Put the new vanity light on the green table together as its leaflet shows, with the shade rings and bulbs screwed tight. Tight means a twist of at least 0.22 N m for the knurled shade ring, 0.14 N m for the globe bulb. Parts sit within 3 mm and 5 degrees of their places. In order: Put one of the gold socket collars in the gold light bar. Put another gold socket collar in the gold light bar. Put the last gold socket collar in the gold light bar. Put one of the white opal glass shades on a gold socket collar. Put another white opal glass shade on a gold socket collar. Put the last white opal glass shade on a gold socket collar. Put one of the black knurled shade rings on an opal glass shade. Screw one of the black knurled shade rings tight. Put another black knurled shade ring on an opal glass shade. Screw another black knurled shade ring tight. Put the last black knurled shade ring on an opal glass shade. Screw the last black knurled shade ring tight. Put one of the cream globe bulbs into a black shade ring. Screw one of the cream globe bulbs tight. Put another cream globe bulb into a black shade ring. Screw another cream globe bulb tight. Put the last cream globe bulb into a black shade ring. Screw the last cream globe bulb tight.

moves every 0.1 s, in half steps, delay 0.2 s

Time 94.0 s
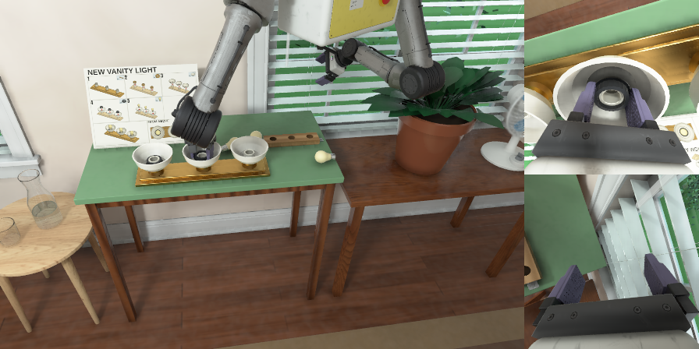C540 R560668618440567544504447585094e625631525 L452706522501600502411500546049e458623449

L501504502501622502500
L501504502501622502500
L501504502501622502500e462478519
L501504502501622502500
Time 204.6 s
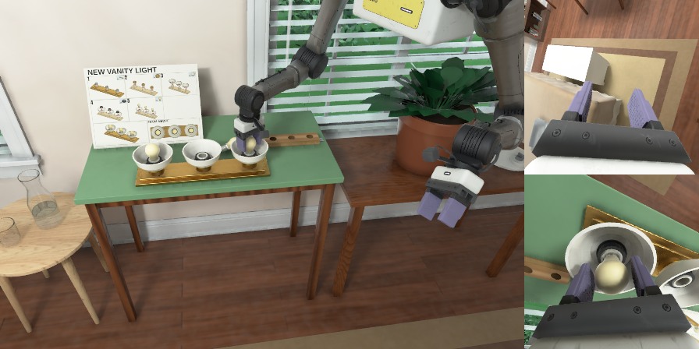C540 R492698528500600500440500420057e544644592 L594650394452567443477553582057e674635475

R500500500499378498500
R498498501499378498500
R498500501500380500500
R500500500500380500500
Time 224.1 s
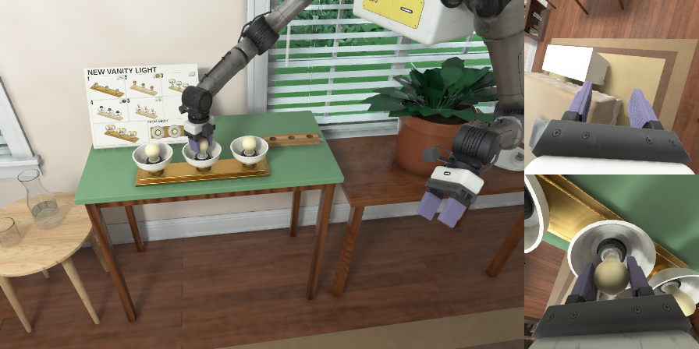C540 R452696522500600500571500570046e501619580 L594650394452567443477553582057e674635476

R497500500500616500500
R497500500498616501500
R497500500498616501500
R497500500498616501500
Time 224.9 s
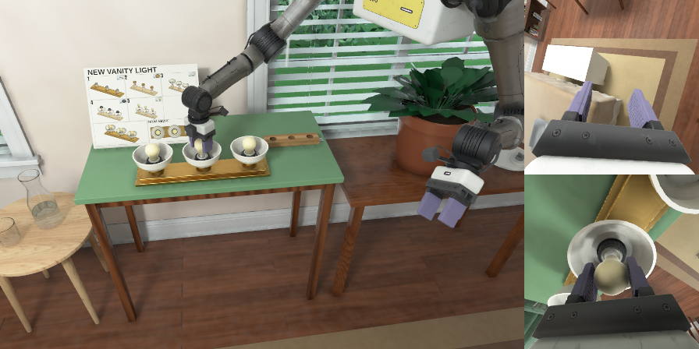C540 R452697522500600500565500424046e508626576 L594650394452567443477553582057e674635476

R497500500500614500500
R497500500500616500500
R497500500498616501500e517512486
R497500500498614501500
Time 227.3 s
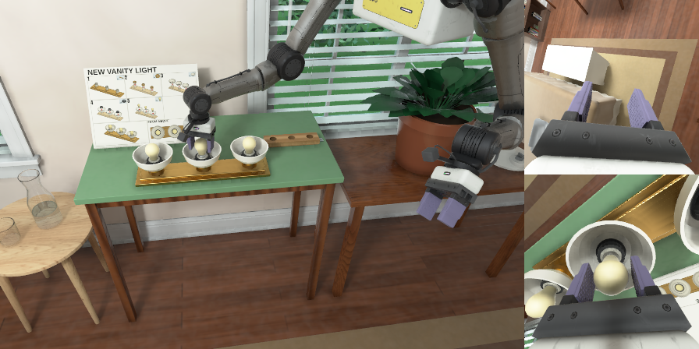C540 R452697522499600500400499501056e521634562 L594650394452567443477553582057e674635476

R500500500502388499500
R500500500499388498500
R500498500499388498500
R500498500500388500500
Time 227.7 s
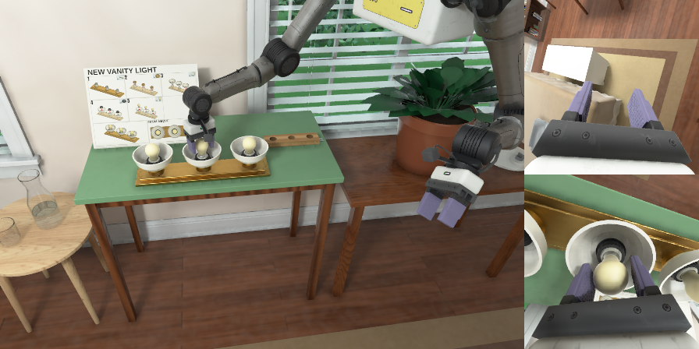C540 R452697522499600500431500428056e518632567 L594650394452567443477553582057e674635476

R499500498500388500500e474486526
R500500500500388500500
R500500503502388499500
R500500500500386500500
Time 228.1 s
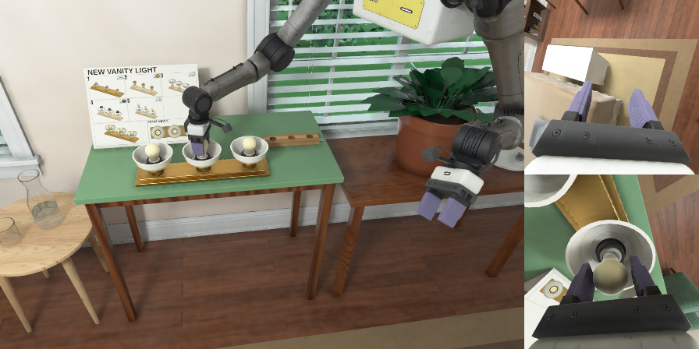C540 R452697522499600500505500400056e513630572 L594650394452567443477553582057e674635475

R499500498500386500500
R500500500502388499500
R498500501502388499500
R500500500500388500500
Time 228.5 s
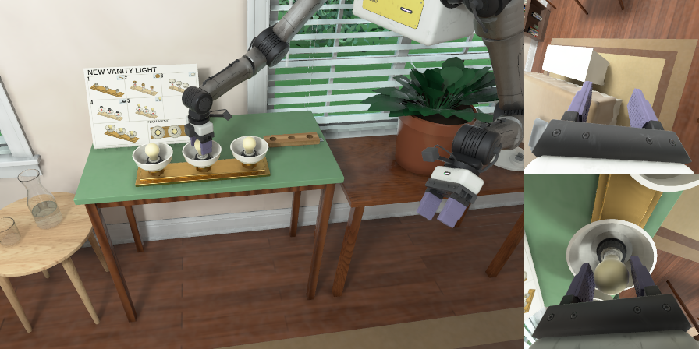C540 R452697522499600500576501435056e509627575 L594650394452567443477553582057e674635475

R501500502500388500500
R500498500500388500500
R499498498500386500500
R500500500500386500500
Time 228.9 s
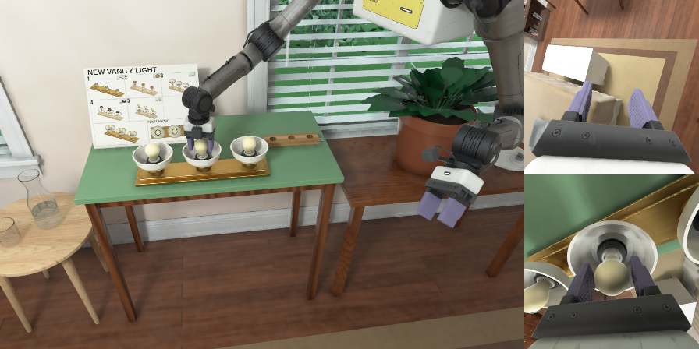C540 R452697522499600500599501510056e505623578 L594650394452567443477553582057e674635475

R500500500502394499484
R501500502502434499500
R500500500500474500500
R500500500
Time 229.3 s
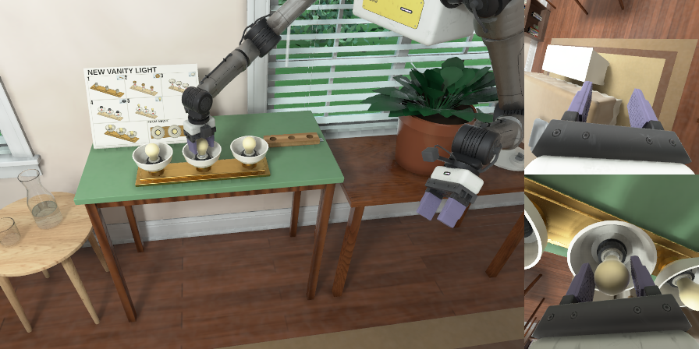C540 R452697522500600500570500572056e502621579 L594650394452567443477553582057e674635475

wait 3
R500500500500500500492
hold
hold
R499500498500546500500
R499500498500592500500
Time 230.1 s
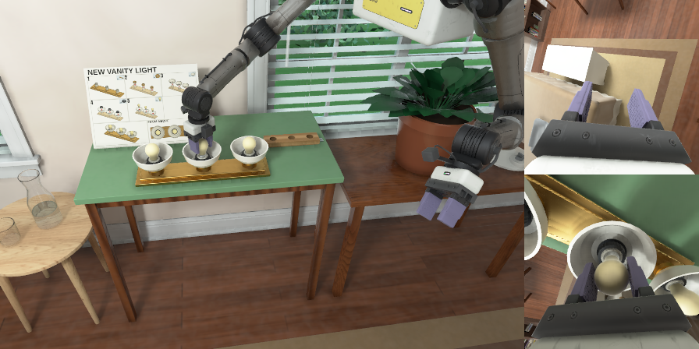C540 R452697522499600500568500573046e502621579 L594650394452567443477553582057e674635475

R499500498498612501500
R499500498498614501500
R499500498498614501500
R499500498498614501500e514512492
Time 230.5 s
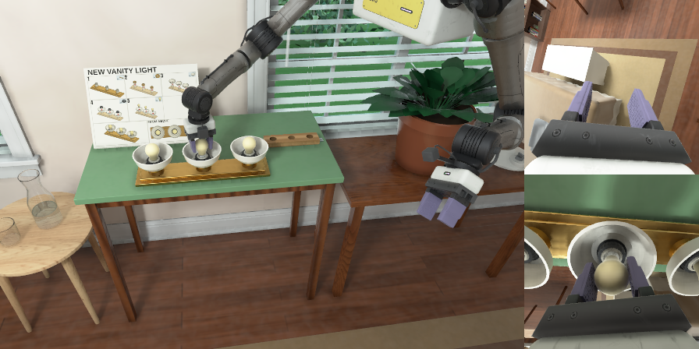C540 R452697522500600501598500520046e505624577 L594650394452567443477553582057e674635475

R499500498498614501500
R497500500498614501500
R497500500498614501500
R497500500500614500500
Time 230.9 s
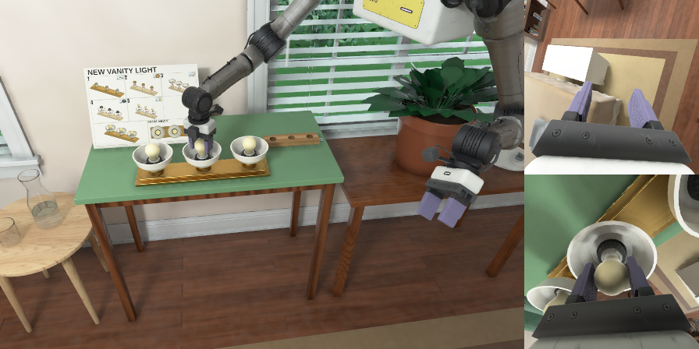C540 R452697522500600500581500442046e509626575 L594650394452567443477553582057e674635476

R497500500500614500500
R497500500498612501500
R497500500498612501500
R497500500500614500500
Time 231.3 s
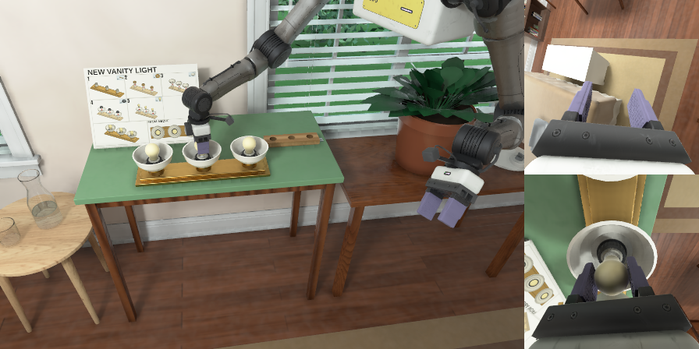C540 R452697522500600500513500401046e513630572 L594650394452567443477553582057e674635476

R497500500498614501500
R497500500498614501500
R497500500498614501500e517508479
R497500500498614501500
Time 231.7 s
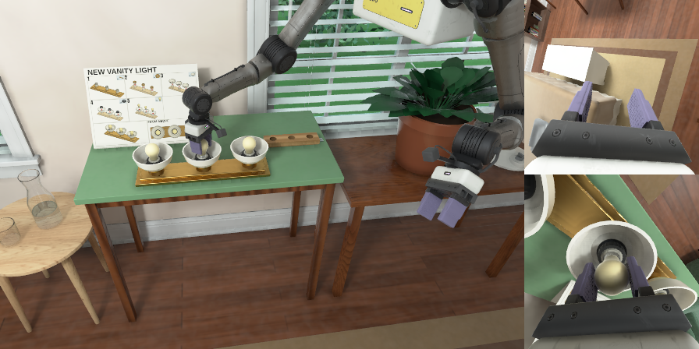C540 R452698522500600500437500423046e518632567 L594650394452567443477553582057e674635476

R497500500498612501500
R497500500498612501500
R498500501500614503500
R498500501501614502500
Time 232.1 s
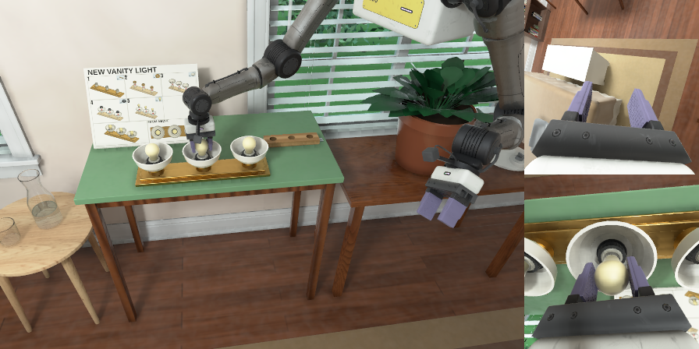C540 R452698522500600500400500493046e521633561 L594650394452567443477553582057e674635476

R498500501500614500500
R498500501500606503510
R498500501501568502500
hold
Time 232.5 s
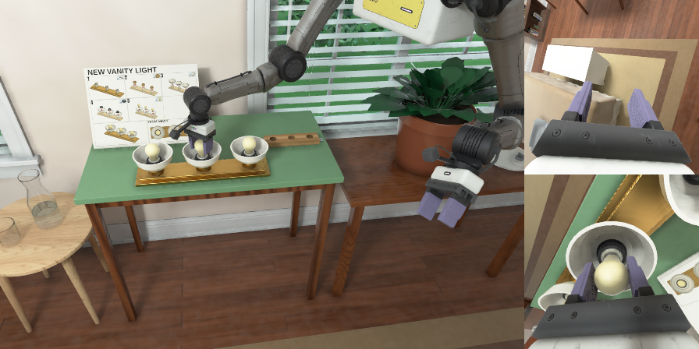C540 R452698522500600500427500569046e525634554 L594650394452567443477553582057e674635476

hold
hold
R502500499500500500500
R502500499500492500500
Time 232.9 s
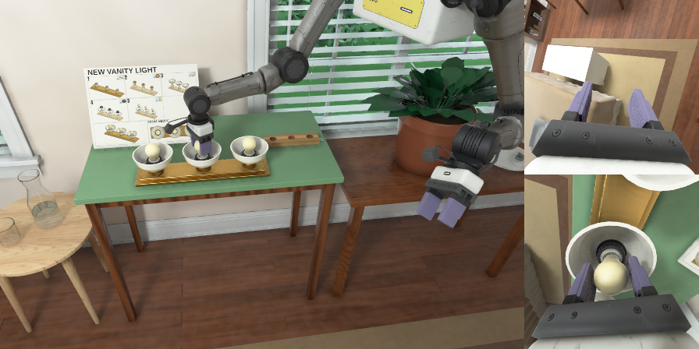C540 R451698522500600500442500582056e525633553 L594650394452567443477553582057e674635476

R500500500500452500500
R500500500500408500500
R500500500500384500500
R500500500500378500500
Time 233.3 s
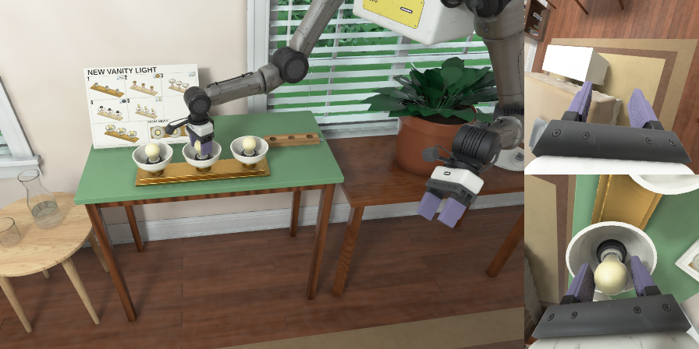C540 R452698522499600500426499567056e524634555 L594650394452567443477553582057e674635476

R500500500500378500500
R500500500500380500500e476494536
R500500500500380500500
R498498501502380499500
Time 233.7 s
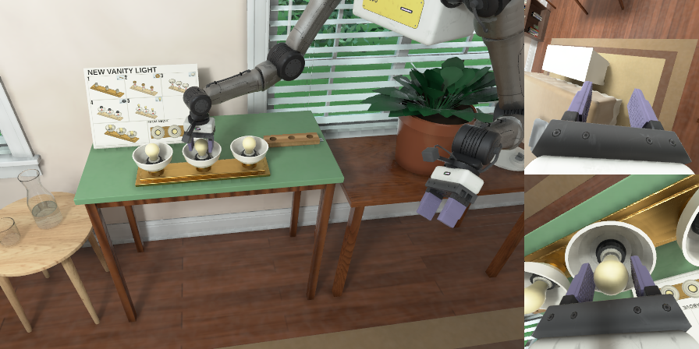C540 R452698522499600500401499486056e521633562 L594650394452567443477553582057e674635476

R500500500502378499500
R500500500499378498500
R500500500499380498500
R498498501500380500500
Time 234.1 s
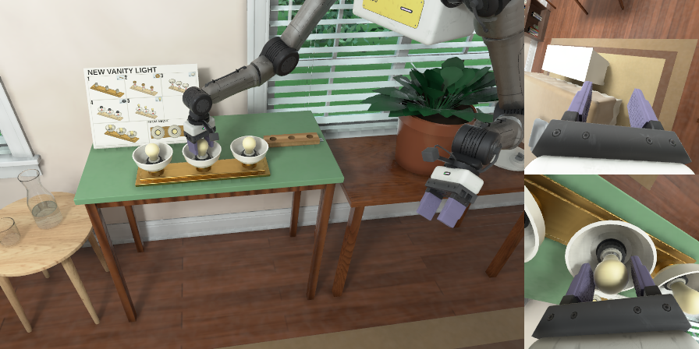C540 R452698522499600501447500415056e516631568 L594650394452567443477553582057e674635476

R500500500500380500500
R500500500500380500500
R500500500502380499500
R499498498502380499500
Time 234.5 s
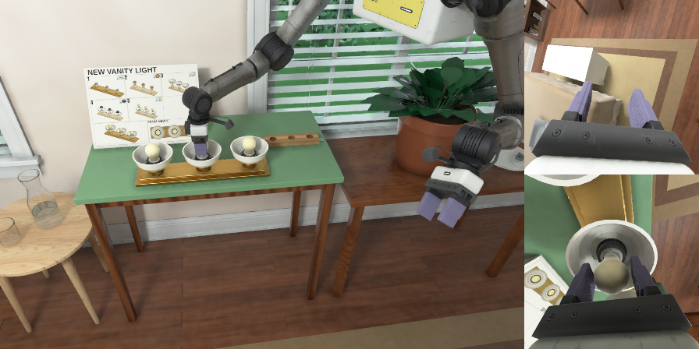C540 R452698522499600500531500405056e512629573 L594650394452567443477553582057e674635476

R500500500500378500500
R498500501500378500500
R500500503500378500500
R500500500500380500500
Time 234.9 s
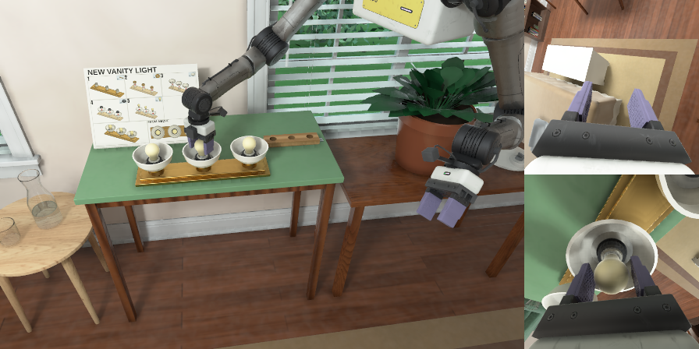C540 R452698522499600500593501463056e508625576 L594650394452567443477553582057e674635476

R500500500502380499500
R500500500502388499484
R499498498500428500500
R500500500500472500500
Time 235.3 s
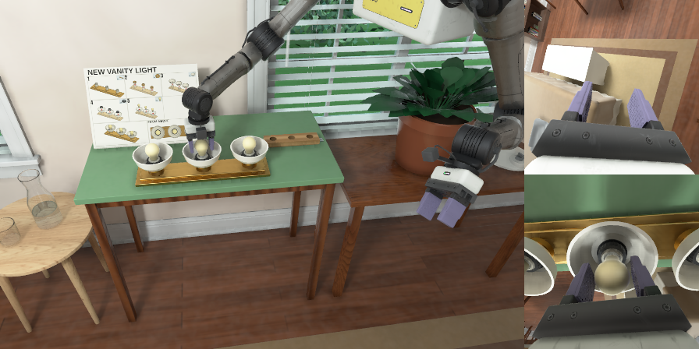C540 R452698522499600500588500547056e504622578 L594650394452567443477553582057e674635476

hold
hold
hold
hold
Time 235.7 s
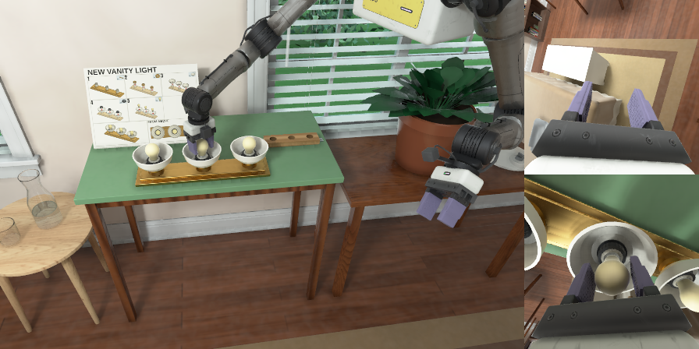C540 R452698522500600500576500565047e504622578 L594650394452567443477553582057e674635476

hold
R499498498500500500492
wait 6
R498498497498548501500
R498498497498598501500
R498498497498622501500e513512494
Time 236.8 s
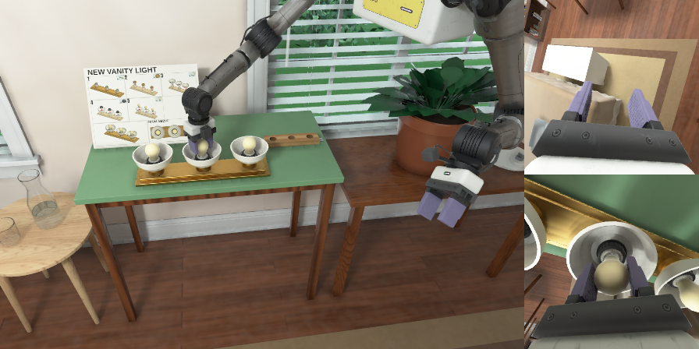C540 R452698522500600500578500563046e504622578 L594650394452567443477553582057e674635476

R498498497498622501500
R498498497498622501500
R498498497498622501500
R496498498498622501500
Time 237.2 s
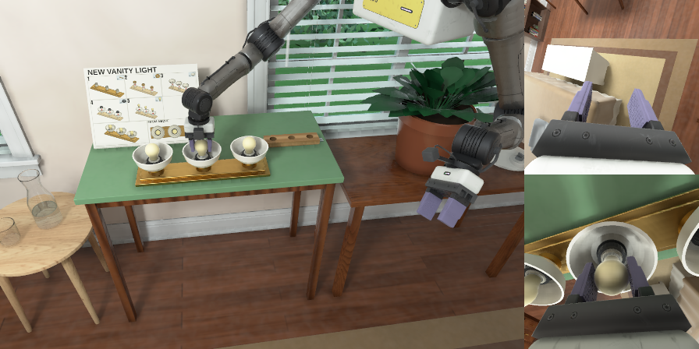C540 R452698522500600501599500483046e507625576 L594650394452567443477553582057e674635476

R496498498498624501500
R496498498498624501500
R496498498498624501500
R496498498498622501500
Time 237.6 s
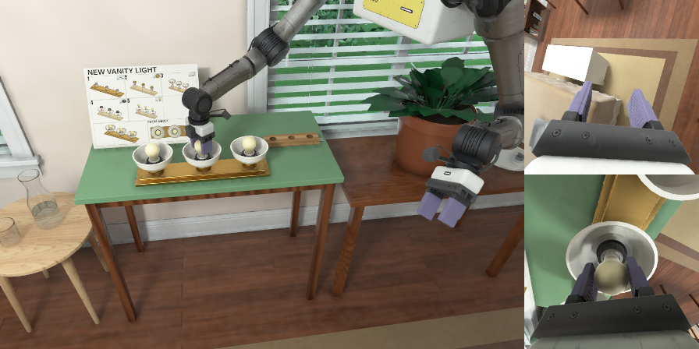C540 R452698522500600500550500413046e512628573 L594650394452567443477553582057e674635476

R496498498500622500500
R496498498500624500500
R496498498498624501500
R496498498498622501500
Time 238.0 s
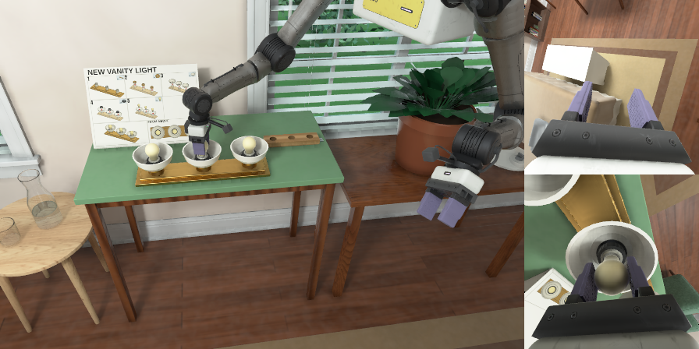C540 R452698522500600500466500406046e516631568 L594650394452567443477553582057e674635476

R496498498498624501500e517508476
R496498498498624501500
R497498500498622501500
R497498500501622502500
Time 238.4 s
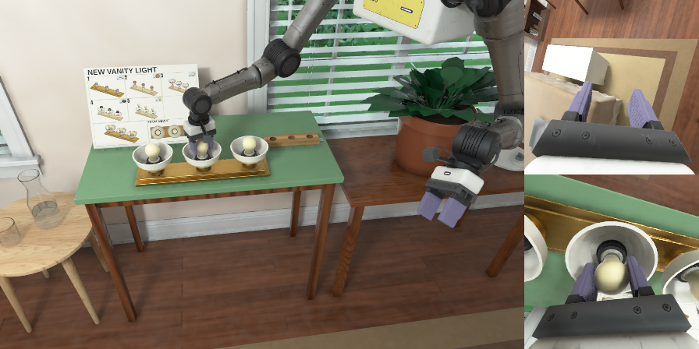C540 R452698522500600500406500467046e520633562 L594650394452567443477553582057e674635476

R497498500501624502500
R497498500500624500500
R497498500498614501510
R497498500500572503500
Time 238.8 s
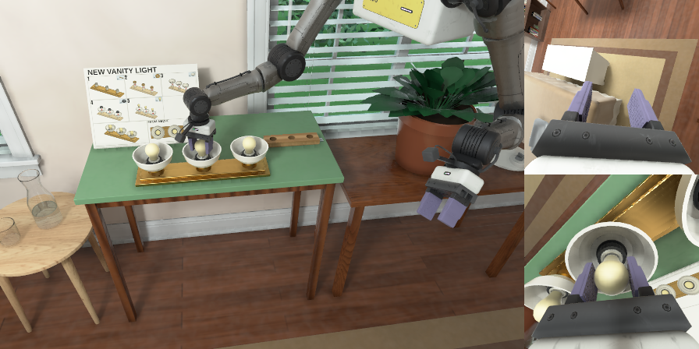C540 R452698522500600500414500551046e524633555 L594650394452567443477553582057e674635476

R497498500500530500500
R497498500500506500500
hold
hold
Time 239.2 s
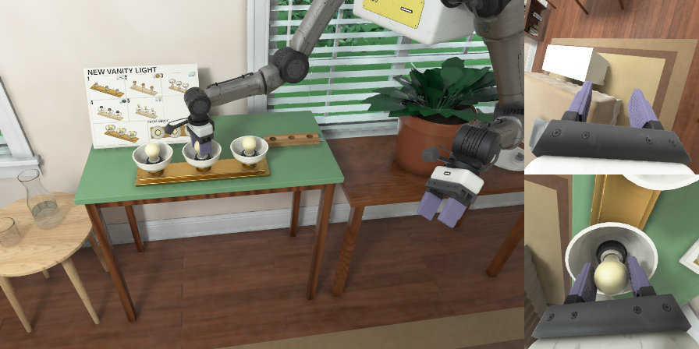C540 R451698522500600500444500583056e525633552 L594650394452567443477553582057e674635476

R503500500500492500500
R500500500500452500500
R500500500500410500500
R498500501500388500500
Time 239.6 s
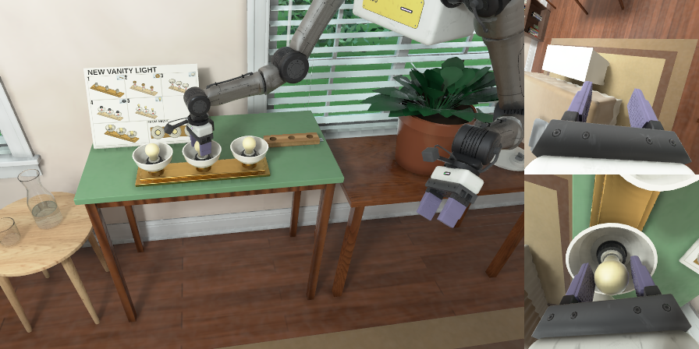C540 R452698522500600500440500580056e525633553 L594650394452567443477553582057e674635476

R500500500500384500500
R501502502500384500500
R501500502500384500500
R500500500500384500500e480496534
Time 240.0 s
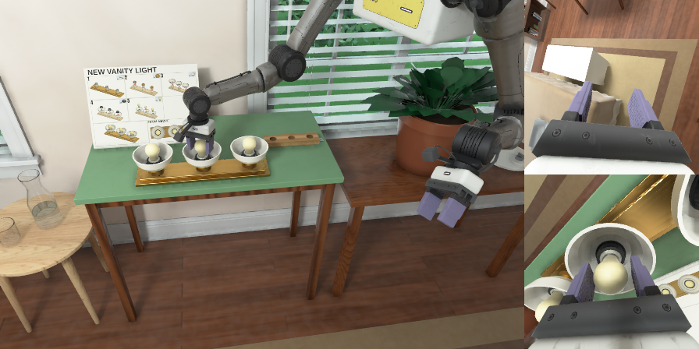C540 R451698522500600500401500513056e522633559 L594650394452567443477553582057e674635476

R500500500500384500500
R498500501500382500500
R500500500500382500500
R499500498500384500500
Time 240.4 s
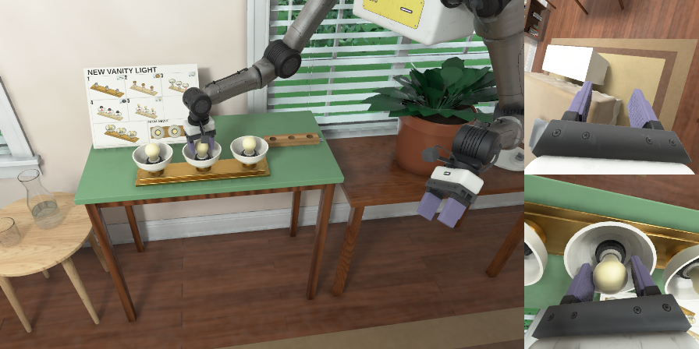C540 R452698522499600500424500435056e518632565 L594650394452567443477553582057e674635475

R500498500500384500500
R498498501502384499500
R500500500502384499500
R500500500500384500500
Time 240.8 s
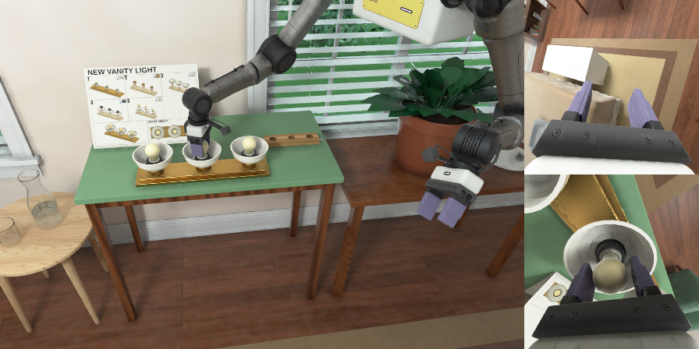C540 R452698522499600500499500400056e514630570 L594650394452567443477553582057e674635475

R500500500500382500500
R500500500500382500500
R500500500500384500500
R500500500500384500500
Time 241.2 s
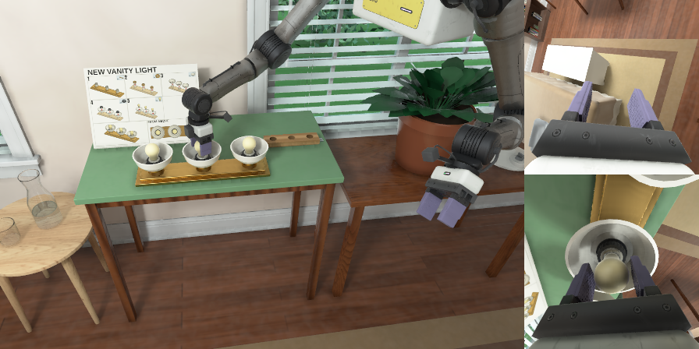C540 R452698522499600500574501433056e510627574 L594650394452567443477552582057e674635475

R498500501502384499500
R500500500502384499500
R500498500500390500484
R500500500500430500500
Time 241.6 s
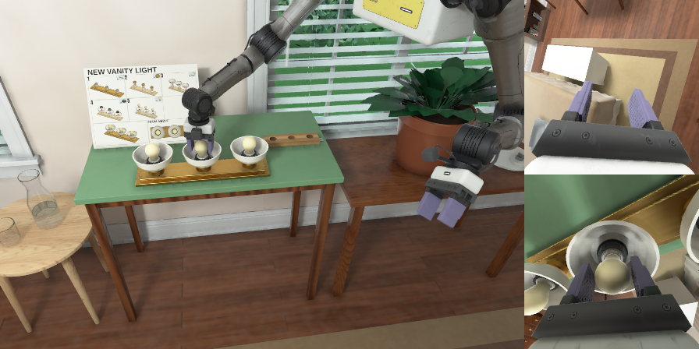C540 R451698522499600500599501510056e506624576 L594650394452567443477553582057e674635475

R500500500500472500500
hold
hold
hold
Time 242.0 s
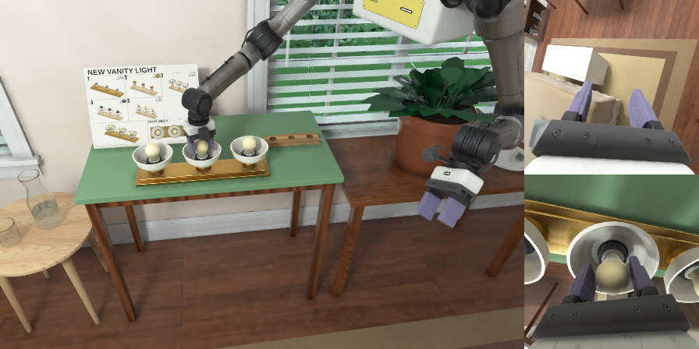C540 R452698522500600500586500550047e505623577 L594650394452567443477553582057e674635475

hold
R497500500500502500492
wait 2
R497500500500546500500
R497500500498592501500e508508494
R496500498498614501500
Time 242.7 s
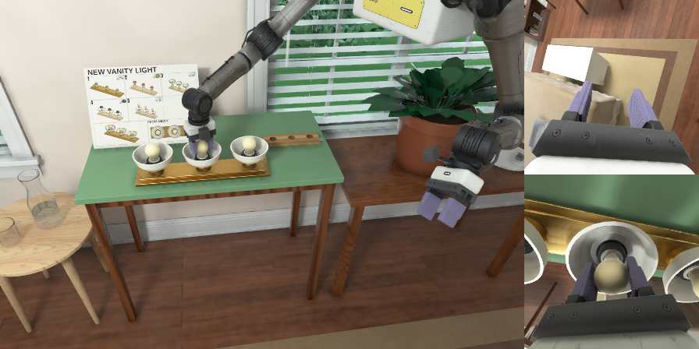C540 R452698522500600500588500548046e505624577 L594650394452567443477553582057e674635476

R496500498498614501500
R496500498498614501500
R496500498498614501500
R496500498498616501500
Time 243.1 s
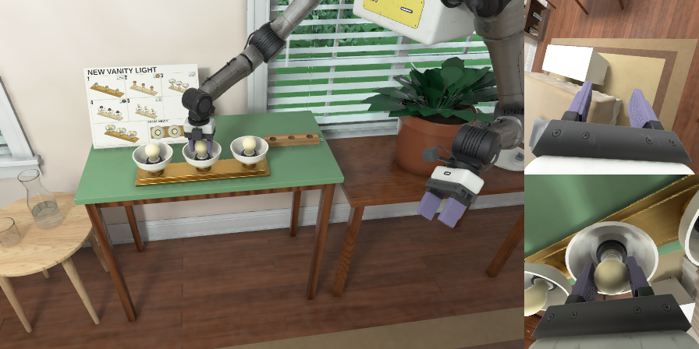C540 R452698522500600500596500471046e508626575 L594650394452567443477553582057e674635476

R496500498500616500500
R496500498500616500500
R496500498498614501500
R496500498500614503500
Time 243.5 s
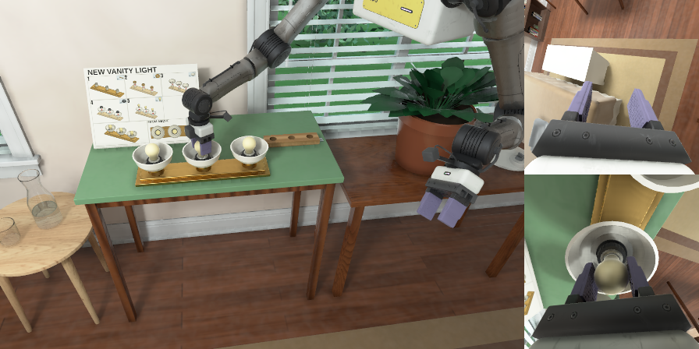C540 R452699522500600500544500410046e512629571 L594650394452567443477553582057e674635476

R496500498498616501500
R496500498498616501500
R496500498500614500500
R496500498498614501500
